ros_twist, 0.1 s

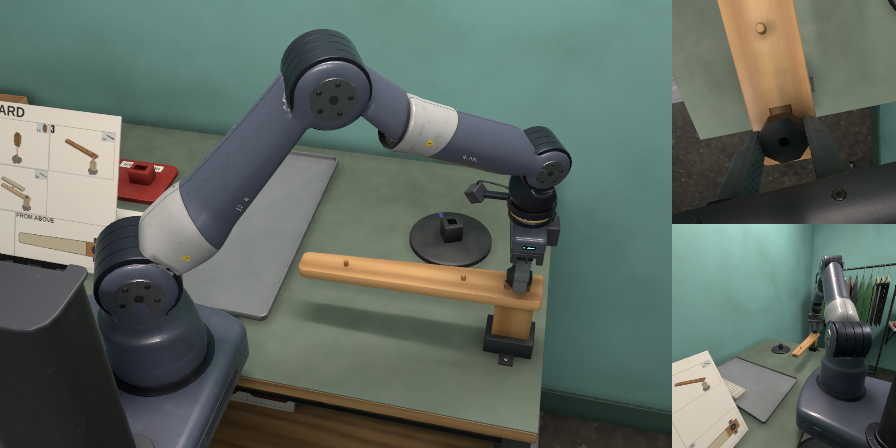R 311 -505 162, 1 -1 -100, 100 9 1, 38. Base. Camera -606 -467 1008, 74 21 -64, 25 -97 -2

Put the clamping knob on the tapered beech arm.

twist: {linear: {x: 0.000, y: 0.000, z: 0.000}, angular: {x: 0.00, y: 0.00, z: 0.00}}
gripper: {position: 0.001}
cmd_vel: {linear: {x: 0.000, y: 0.000}, angular: {z: 0.00}}
